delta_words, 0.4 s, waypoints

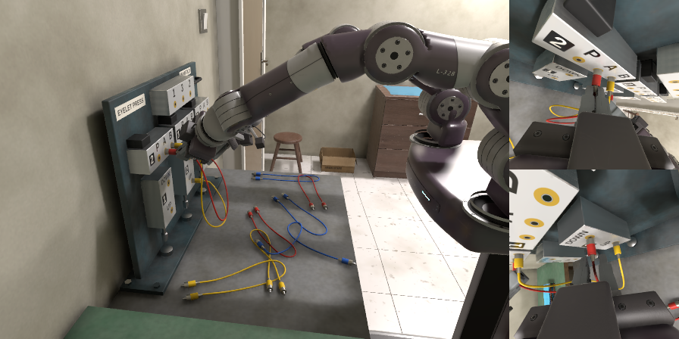R -135 379 894, -70 59 -40, 12 65 75, 19. L -163 300 739, -57 59 57, 11 -64 76, 6. Base. Camera 592, 0 42 91, 100 0 0

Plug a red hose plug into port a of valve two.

R right 1 near 1 close 19 L right 1 near 1 tipaway 0 open 20 B500500500
